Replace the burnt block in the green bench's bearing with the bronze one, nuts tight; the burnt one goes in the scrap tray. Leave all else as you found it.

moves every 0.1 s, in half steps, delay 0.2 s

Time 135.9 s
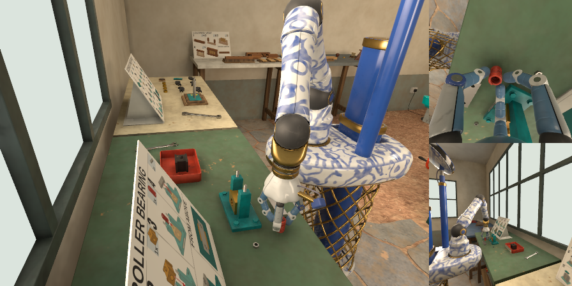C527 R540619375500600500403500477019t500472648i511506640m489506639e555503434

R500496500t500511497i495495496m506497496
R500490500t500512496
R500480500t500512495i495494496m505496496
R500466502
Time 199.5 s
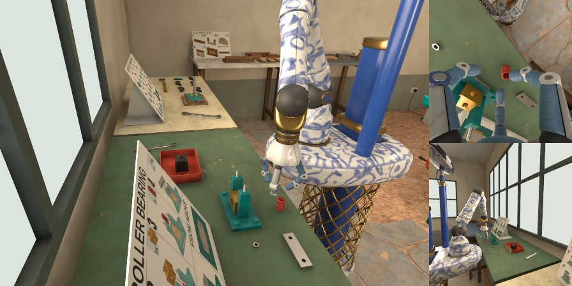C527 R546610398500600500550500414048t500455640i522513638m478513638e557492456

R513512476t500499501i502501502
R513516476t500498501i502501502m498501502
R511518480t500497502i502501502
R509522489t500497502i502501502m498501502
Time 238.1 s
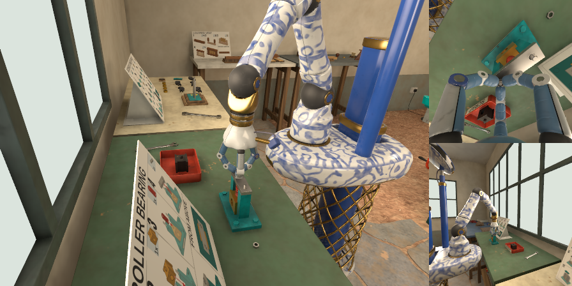C527 R516599401500600500404500470008t500488632i510506632m489506632e559491452

R501500504500614500500
R500500502502614500500
R502500502502614500500m506497497
R502500502500616500500e509498495
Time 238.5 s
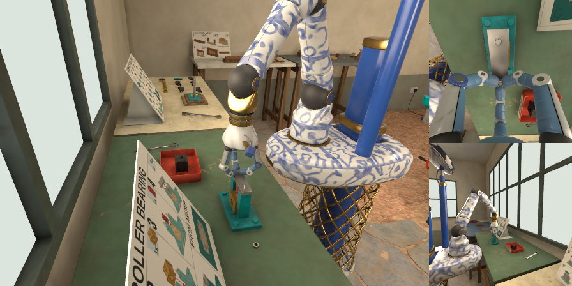C527 R516599401500600500422500562008t500487632i510506632m489506632e562491449

R502500502500616500500
R502500502500614500500
R502500502502614500500
R502500502502608498500
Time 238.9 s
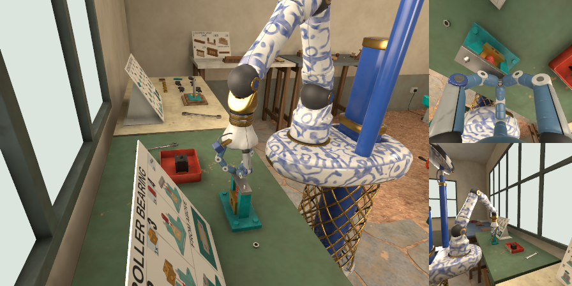C527 R516599401500600500486500599008t500487632i510506632m489506633e565491447

R502500502500566500500
R502500502500524500500
hold
R502500500
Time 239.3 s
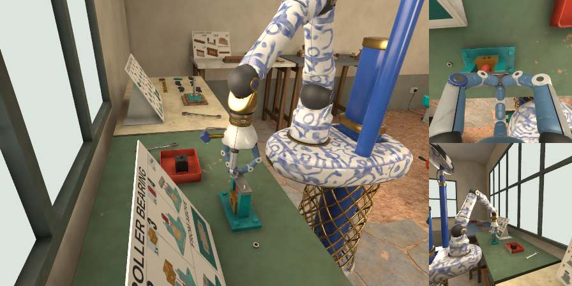C527 R516599401500600500537500593008t500487632i510506632m489506633e567491446

Rt500503498i494497496m505497497
R502500500500496500500t500501499i498499499m502499499
Rt500499500i501500500m499500500
R502498500500496500500t500499500i501501500m499501500
R502498500500488500500t500498500i501501500m498501500
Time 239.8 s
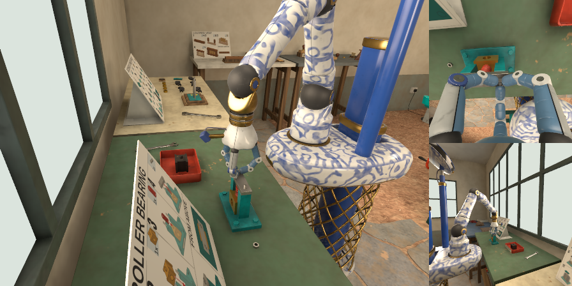C527 R517599401500600500536500593009t500487632i511506633m489506633e567491446

R502498500500450500500t500498500i501501500m498502500
R500498500500408502500t500495500i504503499m496503500
R498498500498388502500t500497500i505503499
R500500500498384500500t500498500i504502499
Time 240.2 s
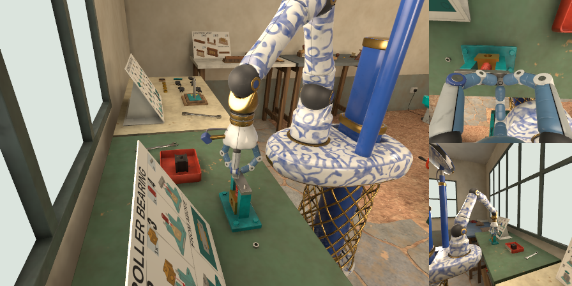C527 R517599401500600500510500599015t500484632i513507633m487508633e566491447

R500500502500386500500i501501500
R498500502500386500500
R500500500500384500500
R500500500498386500500
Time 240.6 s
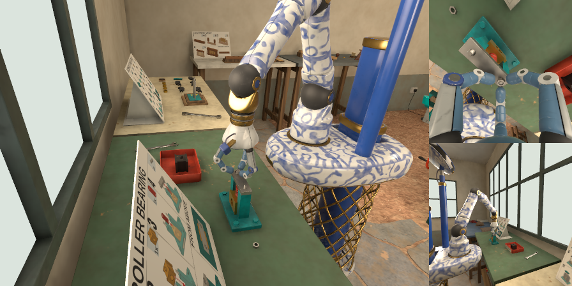C527 R517599401500600500431500572022t500481632i517510632m484509633e563491450

R500500500498386500500
R500500500498384500500
R500500500500386500500
R498500500500386500500
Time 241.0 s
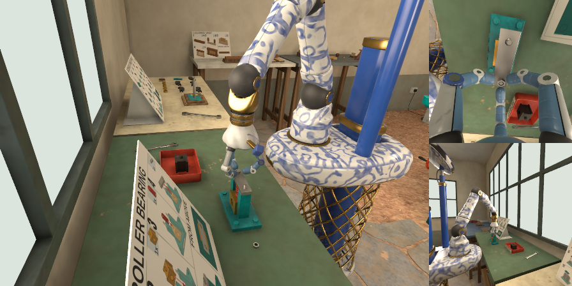C527 R517599401500600500400500494022t500481632i516510632m484510633e560491453

R498500500500386500500
R500500500498384500500
R500498500498386500500
R500498502498386500500
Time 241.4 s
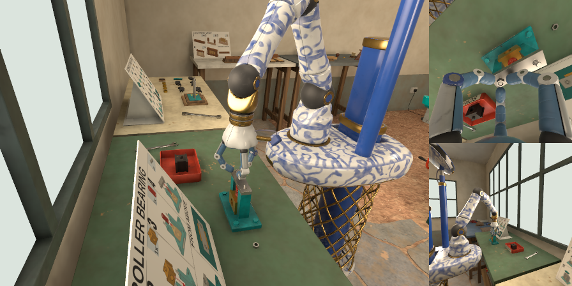C527 R516599401500600500441500420022t500481632i516510632m484510633e556492455

R500500500500386500500
R500500500500384500500
R500500500498384502500
R500500500498386502500
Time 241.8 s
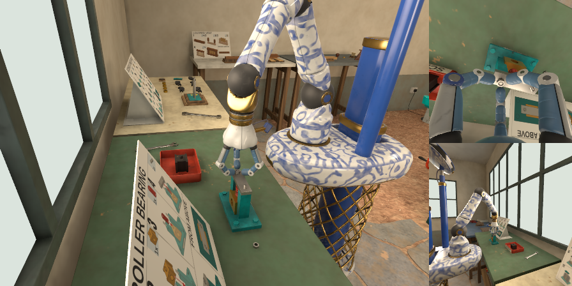C527 R516599401500600500523500403022t500481632i516510632m484510633e552493459

R500500500498386500500
R500500500498386500500e469514524
R500500502498386500500
R500500502498394500500
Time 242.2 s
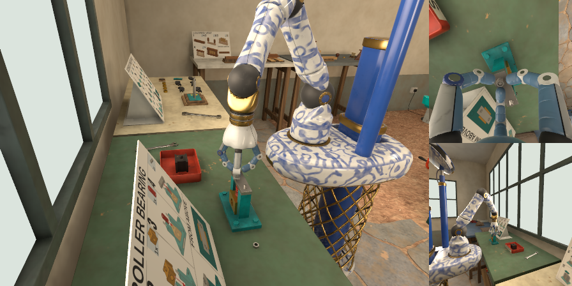C527 R516599401500600500593500464022t500481632i516510632m484510633e547495463

R500500500500434500500
R500500500500476502500
hold
R500498500
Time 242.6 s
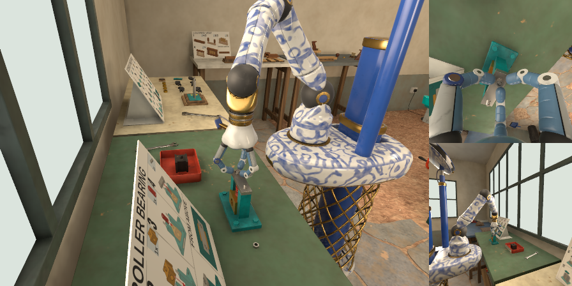C527 R516599401500600500599500515022t500481632i516510632m484510633e543497466

Rt500503500i498499500m503498499
R500500500500502498500t500505500i496497500m505497499
R500502500500504500500
R500502500500504500500t500504500i496497500m504498500
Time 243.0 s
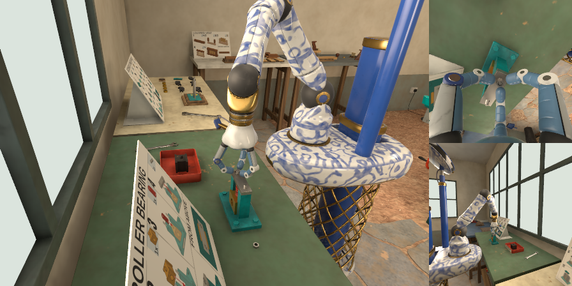C527 R516599401500600500599500515019t500483632i516509632m485509633e543497466

R500500500500504500500t500504500i496498500m500500501
R500500500500504500500t500499500i496498500m499500500
R500500500500512500500t500500499i499500499m501499499
R500502500500550500500t500502498i497498497m505497497
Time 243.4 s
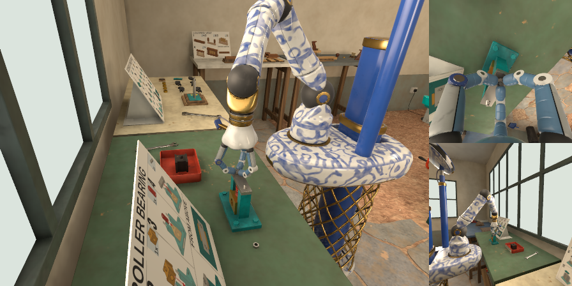C527 R516599401500600500599500512010t500487633i511506633m488507633e543497466

R500502500502592500500t500504497i496498496m506496496
R500500500502610500500t500504498i495498497
R500498500502612500500i495497497m506496496
R500498500500616498500t500504498i494497496
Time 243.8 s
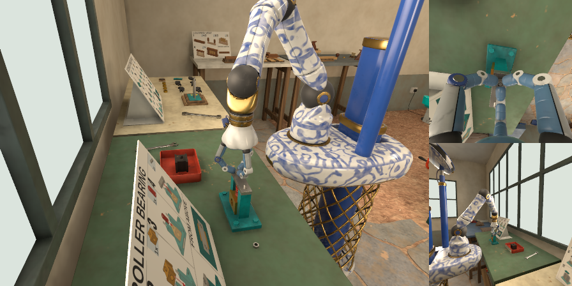C527 R516600401500600500594500466009t500487632i511506632m489507632e547495463

R500500500500614498500m507496496
R500500500502616500500
R500500500502614500500
R500500500502614500500
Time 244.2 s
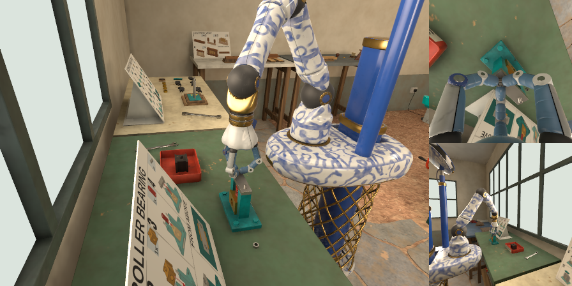C527 R516600401500600500535500406009t500487632i511506632m489507632e553493458

R500500502502614498500
R500500502502616498500
R500500500500614500500
R500498500500614500500
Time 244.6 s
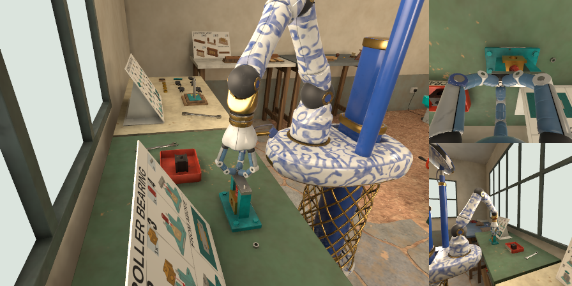C527 R516600401501600500451500413009t500487632i511506632m490507632e557492455

R502498500502616500500
R502500500502616500500
R500500500500616500500m506495496
R500500500500614500500
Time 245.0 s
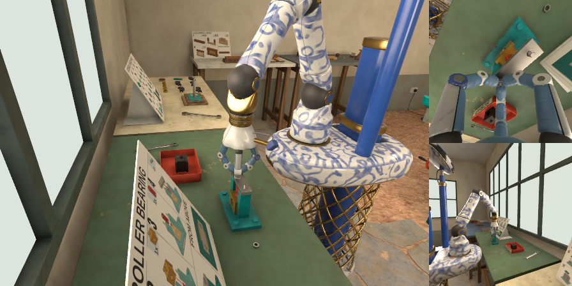C527 R516600401500600500402500481009t500488632i511506632m490507632e560491451

R502500500502614500500
R502500500502614500500e509500493
R502498500500616500500
R500498500500614500500
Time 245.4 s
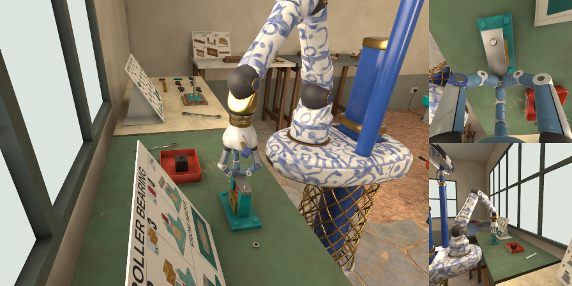C527 R517600401500600500422500562008t500488632i511506632m490506632e563491449

R502500500502614500500
R502500500502616500500
R502500500500608500500
R502498500500566500500
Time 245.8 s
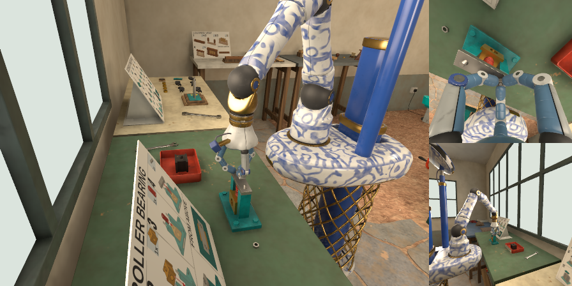C527 R517600401501600500508500600008t500488632i511506632m490506632e566491446

R500498500500524500500
R500500500
Rt500503498i494498496m504496496
Rt500502499i496499498m502497498
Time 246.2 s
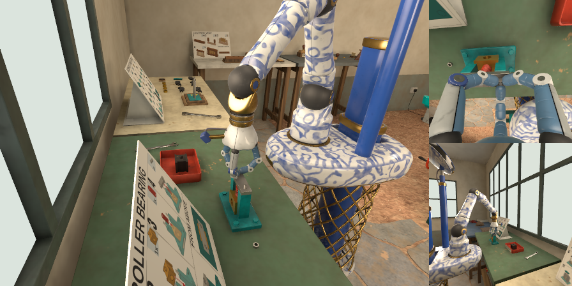C527 R517600401501600500537500593008t500487632i511506632m490506632e567491445

Rt500501500i499500500m501499500
R502498500500496500500t500499500i501500500m500501500
Ri501500500m499501500
R500496500500488500500t500498499i501501499
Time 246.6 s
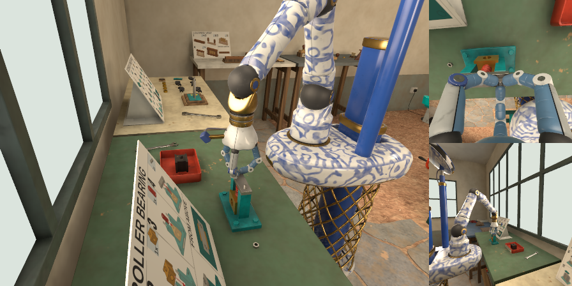C527 R517600401500600500536500593010t500487632i512506633m489507633e567491445

R500496500500448502500t500497500i502501500m498501500
R500498500500408502500t500496500i503502500m496502500
R500500500500390500500i503502500m496502500
R498500500500386500500
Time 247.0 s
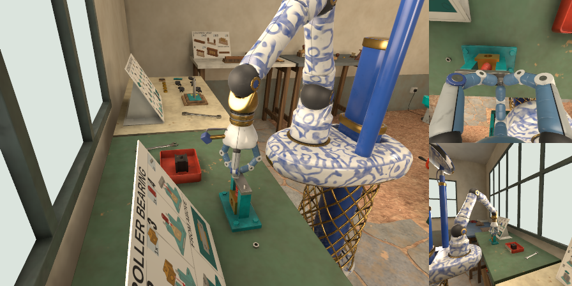C527 R517599401500600500509500600014t500484632i514507632m488507632e566491447

R498500500498384500500i501501500m498501500
R500500502498384500500
R500500502500384500500
R500498500500384500500
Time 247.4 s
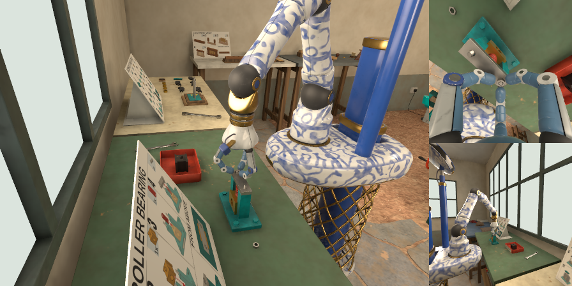C527 R517599401500600500423500564021t500482632i516509632m484509632e563491449

R500500500498384500500t500499500
R500500500498386500500
R500500500498386500500
R498500500500386500500t500500501
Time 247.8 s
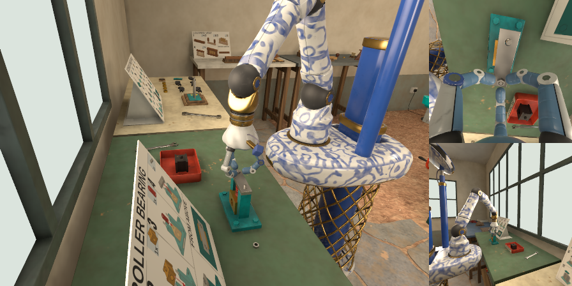C527 R517599401500600500401500483021t500481632i516509632m484509632e560491452

R498500502500386500500
R500500500498384500500
R500500500498386500500
R500498500500384500500
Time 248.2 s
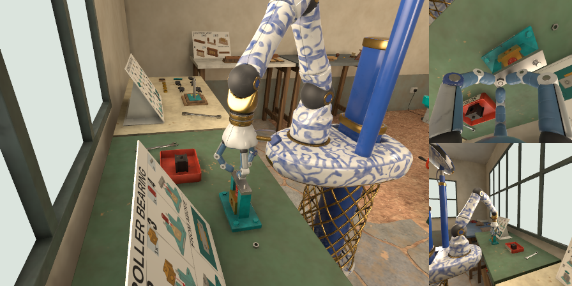C527 R516599401500600500449500414021t500481633i516509632m484509632e557492455

R500498500500384502500
R500500502498386500500
R500500502498386500500
R500500500498384500500
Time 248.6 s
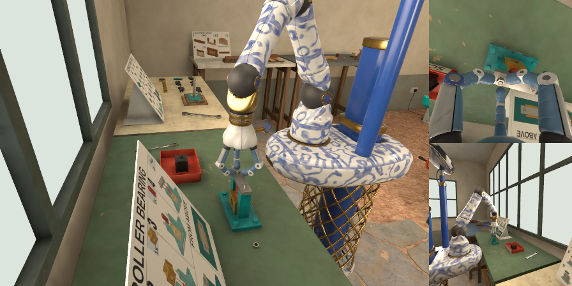C527 R516599401500600500523500403021t500481633i516509632m484509632e553493459

R500500500498386500500
R500500500498386502500
R500500500498386502500e471514524
R500500500500394500500
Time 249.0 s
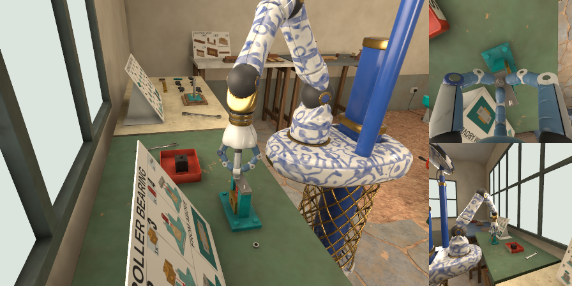C527 R516599401500600500589500455021t500481633i516509632m484509632e548495463

R498500502500434500500
hold
R502500500
R500500500500500500500
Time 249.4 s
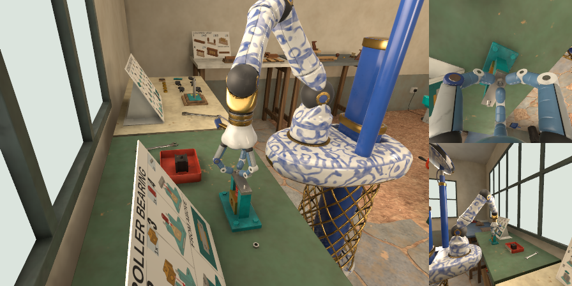C527 R516599401500600500599500515021t500481633i516509632m484509632e544497466

hold
hold
R500502500500502500500t500503500i498499500m502499500
R500504500500504500500t500505500i496498500m504498500
R500502500500504500500t500505500m504498500
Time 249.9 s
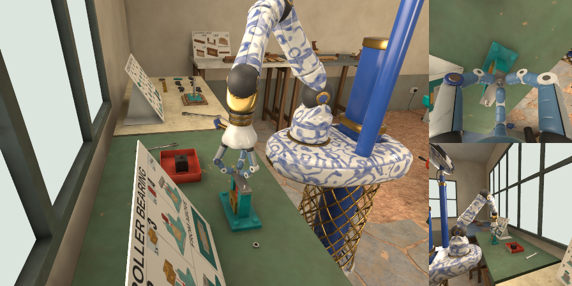C527 R516600401500600500599500515020t500482633i516509632m484509632e544497466

R500500500500504500500t500505500i496498500m504498500
R500498500500504500500t500504500i496498500m504497500
R500500500500512500500t500499500i496498500m499500500
R502500500500550500500t500501499i499500500m501499499
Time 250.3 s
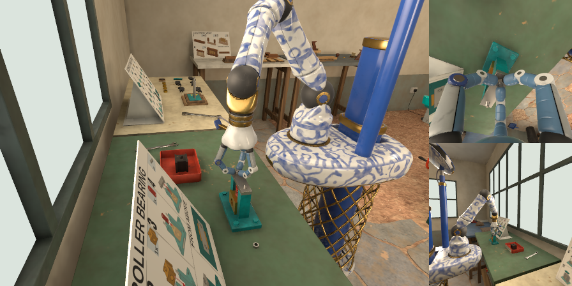C527 R516600401500600500599500512011t500487633i512507632m488508633e544497466

R502500500500592500500t500503498i498499498m504497497
R500500500502610500500t500506497i495498496m507496496
R500500500502614498500t500507496i493496495m508495495
R500498500502616498500
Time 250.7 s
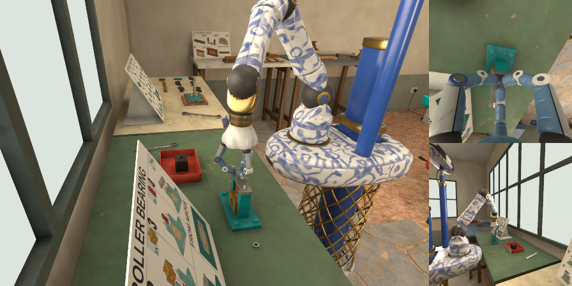C527 R516600401500600500594500466010t500487633i511506632m488507633e548495462

R500498500502614500500
R500498500502614500500t500505497
R500500500500616500500
R500500500500616500500
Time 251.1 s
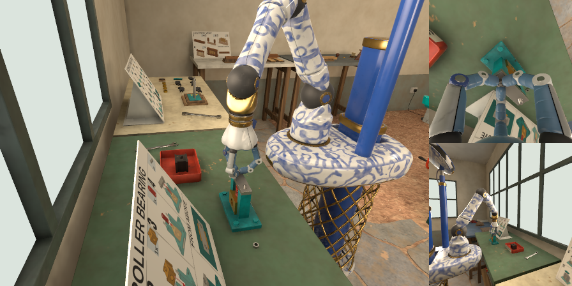C527 R516600401500600500525500403008t500488633i510506632m489507632e553493458

R500498500502614500500
R498498500502614498500
R500500500502616500500
R500500500502614500500
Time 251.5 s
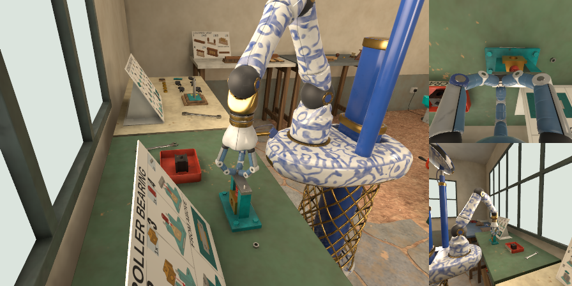C527 R517600401500600500451500413008t500488633i511505632m489507632e557492454

R500498500500614500500
R500498500500616500500
R500500500500614500500
R500500500502614500500
